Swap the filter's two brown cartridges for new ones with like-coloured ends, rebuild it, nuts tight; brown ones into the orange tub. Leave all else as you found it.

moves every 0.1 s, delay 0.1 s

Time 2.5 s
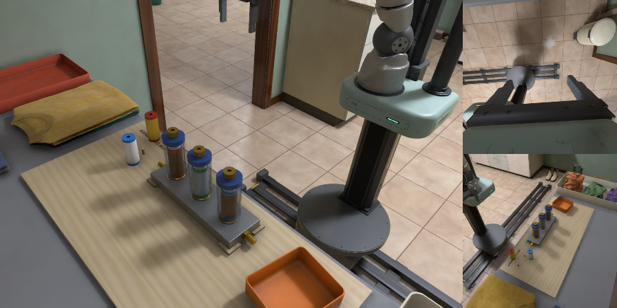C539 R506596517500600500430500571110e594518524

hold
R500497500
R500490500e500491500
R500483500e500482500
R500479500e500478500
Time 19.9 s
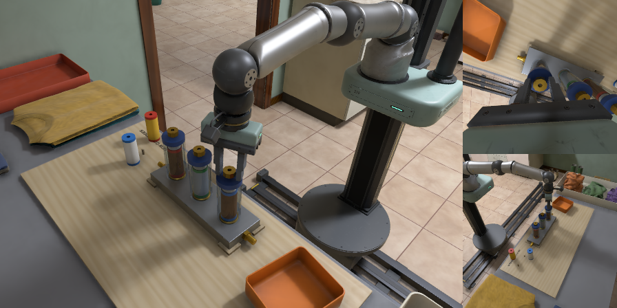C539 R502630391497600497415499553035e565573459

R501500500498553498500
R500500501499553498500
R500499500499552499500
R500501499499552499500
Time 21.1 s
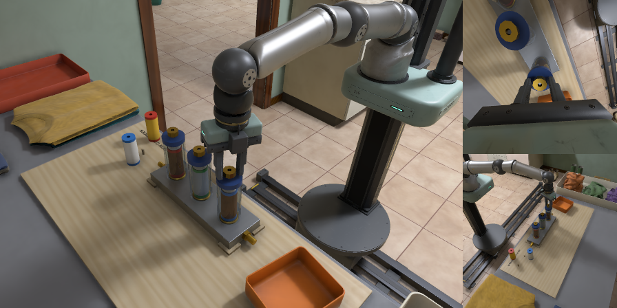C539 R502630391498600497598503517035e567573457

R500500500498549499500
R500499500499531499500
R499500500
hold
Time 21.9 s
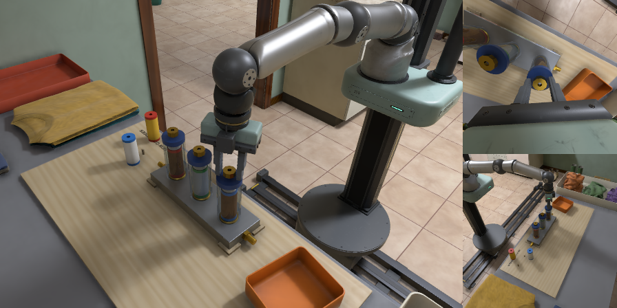C539 R502630391497600497596502470035e567573457

hold
hold
hold
R500500500500496500500
R500500500501478500500
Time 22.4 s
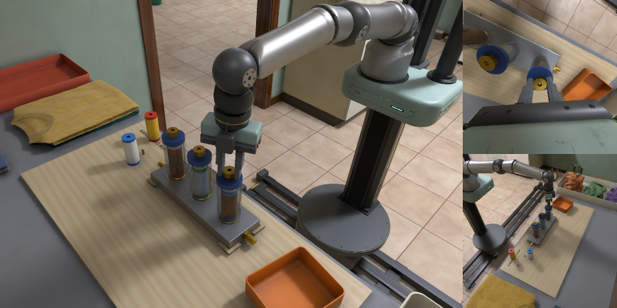C539 R502630390497600497596502471025e567573457

R500500500502458501500
R500500500502449502500
R500500500501447502500
R500500500501447503500
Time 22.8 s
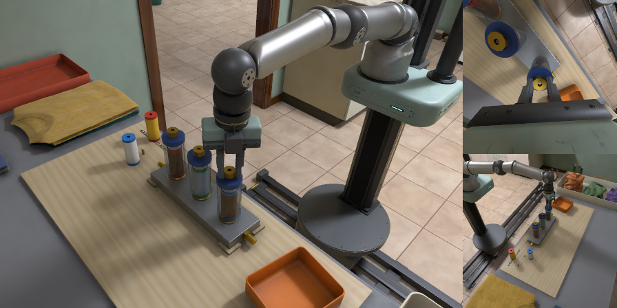C539 R502630391498600497595502532025e566574458

R500500500501447503500
R499500500501447503500
R499500500501447502500
R499500500501447503500
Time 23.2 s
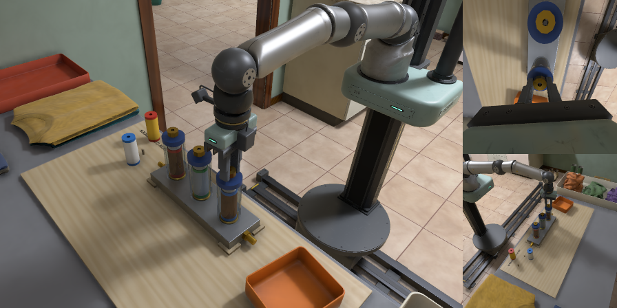C539 R502630391498600497542504590025e565574458

R499500500501447503500
R499500499502447502500
R499500499502447502500
R499500499501447503500
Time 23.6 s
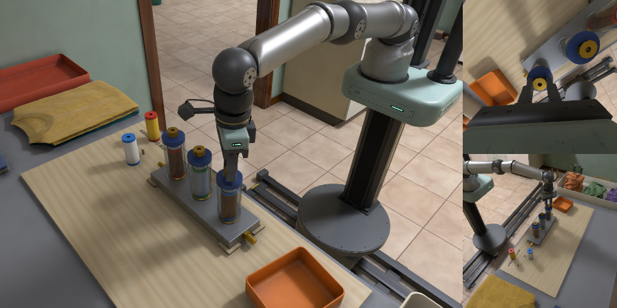C539 R502630391498600497464502593025e565574459

R499500499501447503500
R499500499502447503500
R499500499502447503500
R499500499502447503500
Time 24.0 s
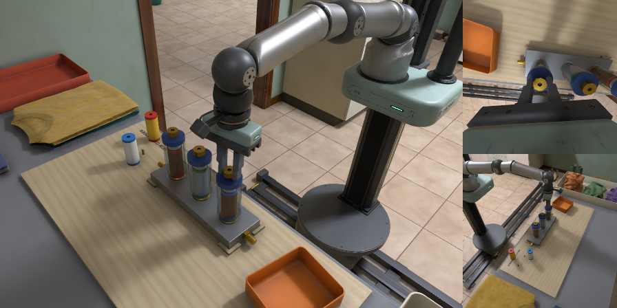C539 R502630391498600496405499530025e564572460

R499500499502447503500
R500500499502447503500
R500500499502447503500
R500500499501447503500
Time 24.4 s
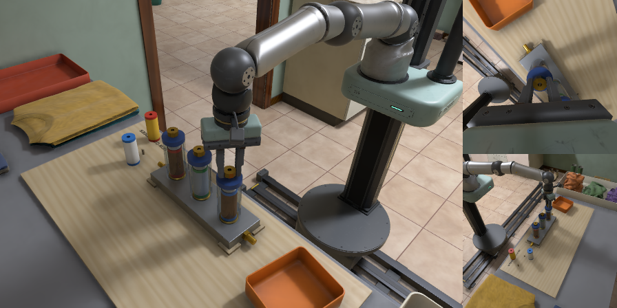C539 R502630391499600497408498461025e564574460

R500500499501447503500
R500500499501447503500
R500500499501447503500
R501500499501447502500
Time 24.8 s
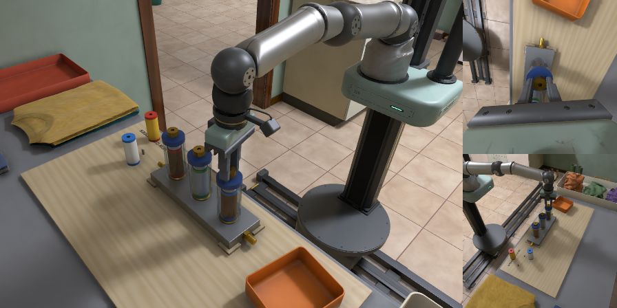C539 R502630391498600497464497407025e563574460

R501500499501447502500
R501500499501447502500
R501500499501451502510
R501500500501469501500
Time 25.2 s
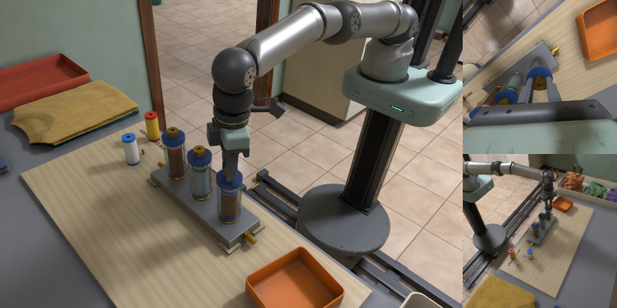C539 R502630391498600497541498409030e563573461

R500499500501493501500
R499500500500521500500
R500500500499542499500
R500500500498551498500
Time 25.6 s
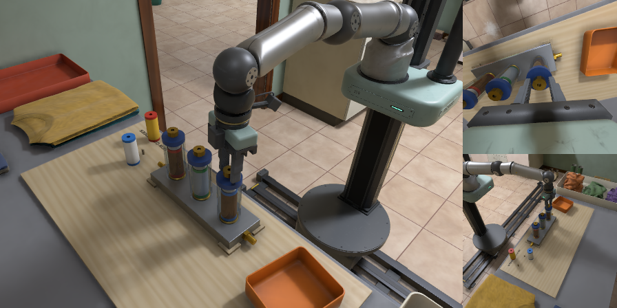C539 R502630391497600497537499407035e563573461

R500500500498553498500
R500500500498553499500
R500500500499553499500
R500499500499553498500
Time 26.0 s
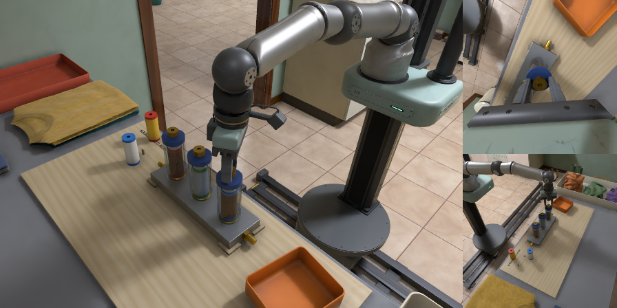C539 R502630391497600497450496413035e564573460

R500501500498553498500
R500501500498553499500
R501499501499552499500
R500500500499552498500
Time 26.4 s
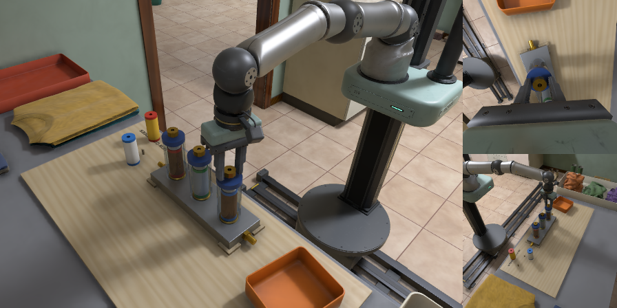C539 R502630391497600497406496466035e564572460

R500500500498553498500
R500500500498553498500
R500500500498553498500
R500500500498553499500
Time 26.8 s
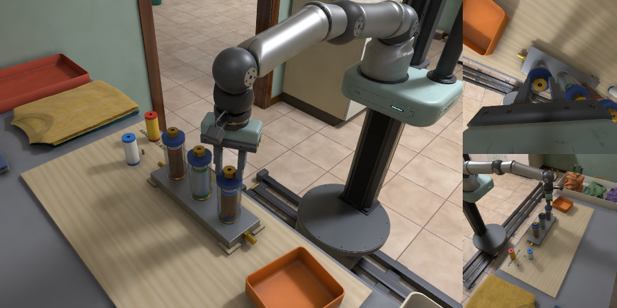C539 R502630391497600497410499544035e565573459

R500500500499553499500
R500500500499553498500
R500501500498552498500
R500499500498552498500
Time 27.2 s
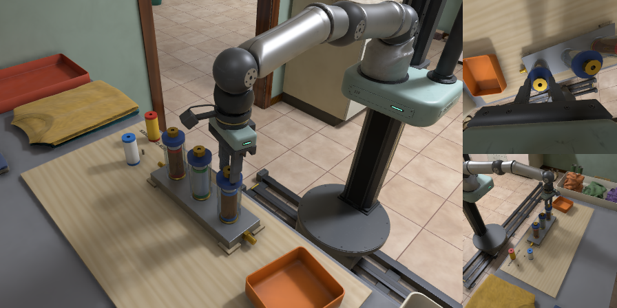C539 R502630390497600497470502595035e565573459

R501499500498553498500
R500502499499553498500
R500499500499553499500
R499500500498553499500
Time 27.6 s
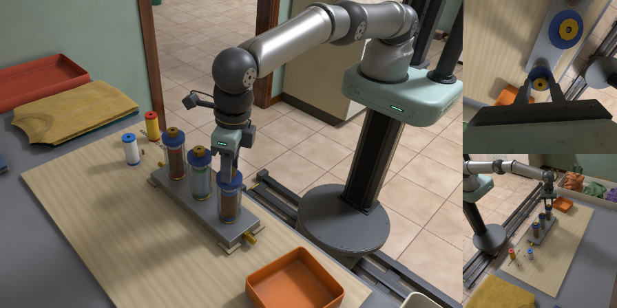C539 R502630390497600497556504583035e566574458

R500500500498553498500
R500500500499552498500
R500501500499552499500
R501500500498553499500
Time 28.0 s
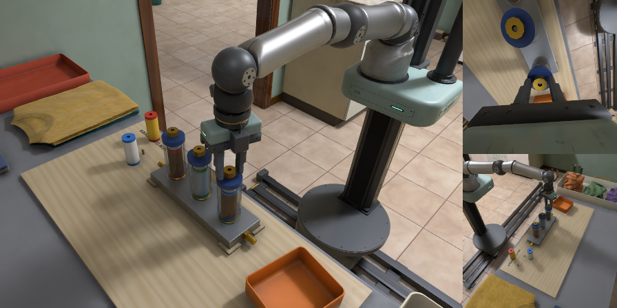C539 R502630390498600497596503527035e566573457

R500499500498549499500
R499501500499530499500
R500500500500511499500
hold
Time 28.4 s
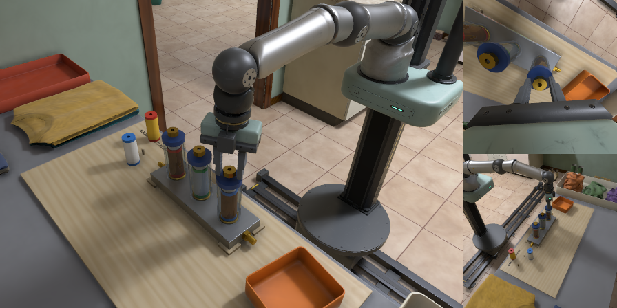C539 R502630390497600497596502471035e567573457

hold
R500501500500499500481
R500500500
hold
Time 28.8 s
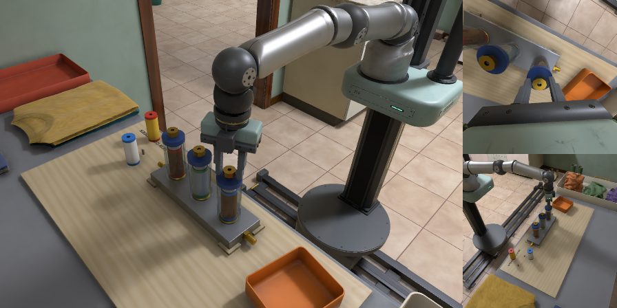C539 R502630390498600497596501471026e567574457

hold
R500500500500497500500
R500500500501478501500
R500500500501458502500
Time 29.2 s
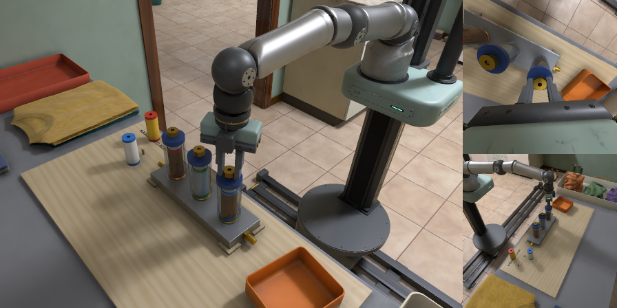C539 R502630390498600497599502484025e566574457

R500500500501449502500
R500500500501447503500
R500500500501447503500
R500500500502447503500
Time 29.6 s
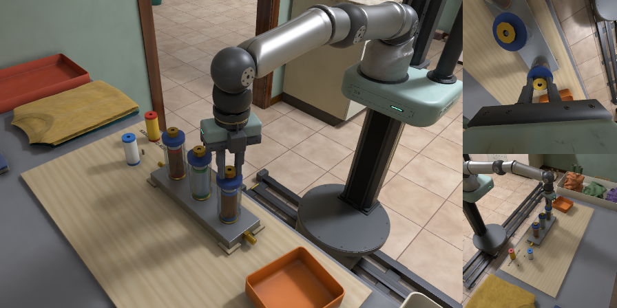C539 R502630391498600497586503550025e566573458

R499500500501447503500
R499500500501447503500
R499500500501447503500
R499500500501447503500
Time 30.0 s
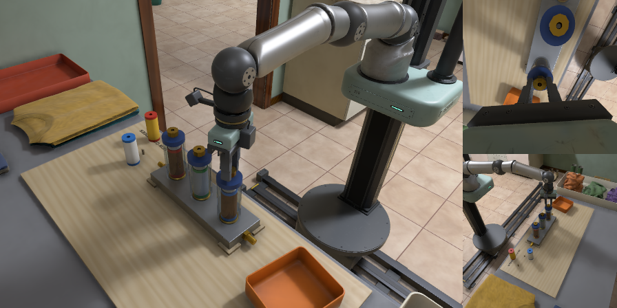C539 R502630391498600497523504597025e566572458

R499500499501447502500
R499500499502447502500
R499500499502447503500
R499500499501447503500
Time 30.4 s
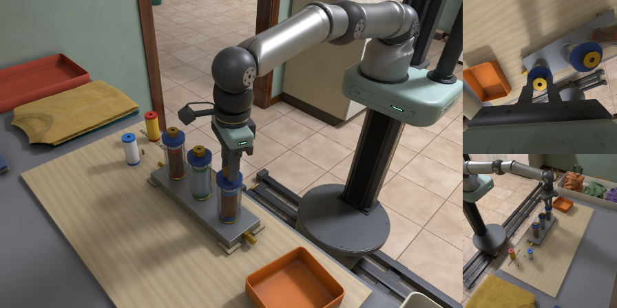C539 R502630391498600497446502584025e565573459

R499500499502447503500
R499500499502447503500
R499500499502447503500
R500500499502447503500
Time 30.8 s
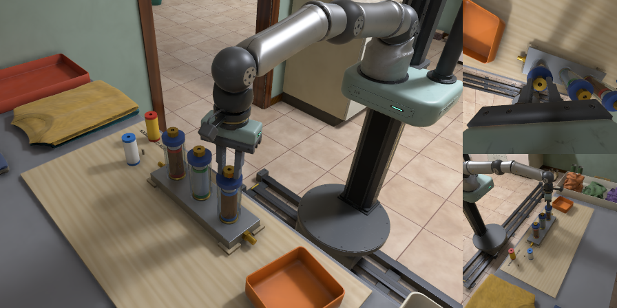C539 R502630391498600496402499520025e564573460

R500500499502447503500
R500499499502447503500
R500499499502447503500
R500499499501447503500
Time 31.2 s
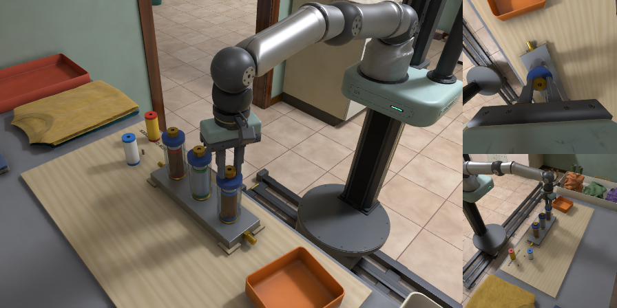C539 R502630391498600497418497443025e564574460

R500499499501447503500
R500499499501447503500
R501499499501447502500
R501499499501447502500
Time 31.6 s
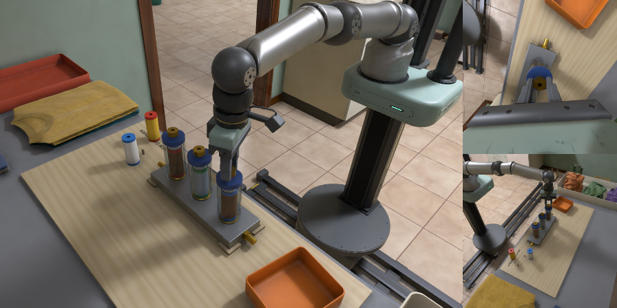C539 R502630391497600497484497401025e563573460

R501499499501447502500
R501499499501451502510
R501500500501469501500
hold
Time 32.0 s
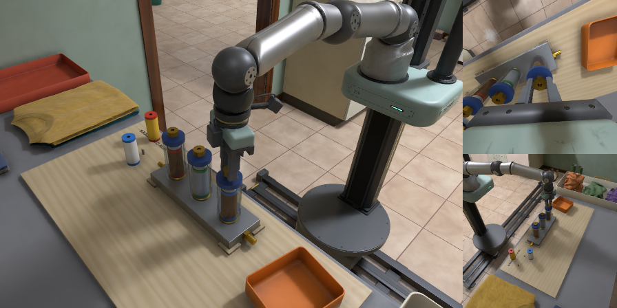C539 R502630391497600496554498416025e563573461

hold
hold
hold
R500499500500504500500
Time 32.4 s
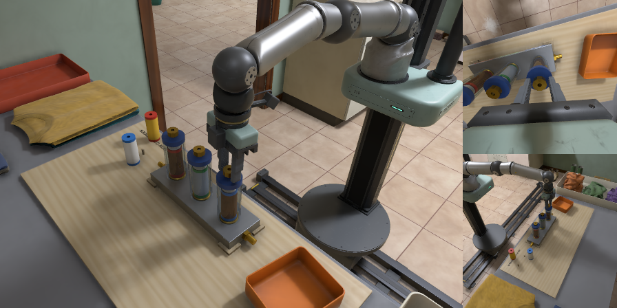C539 R502630391497600497557499418035e563573461

R500499500500522500500
R500500500499542499500
R500501500498551498500
R500500500498553498500
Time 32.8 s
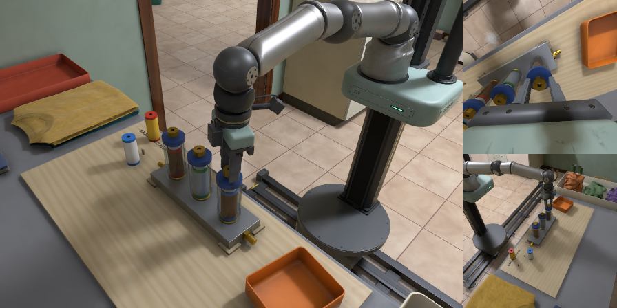C539 R502630391497600497518497402035e563572461

R500500500499553499500
R500500500499552499500
R500500500498553498500
R500499500498553498500
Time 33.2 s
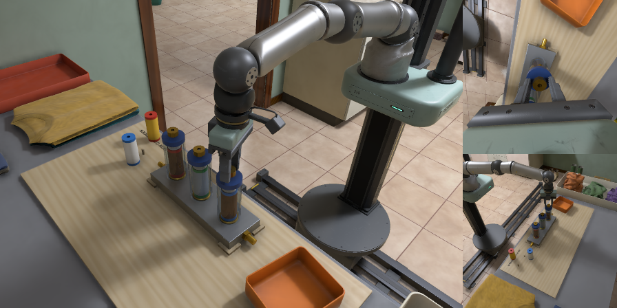C539 R502629391497600497434496425035e564572460

R500500500499552498500
R500500500499553498500
R500500500498553499500
R500500500498553499500
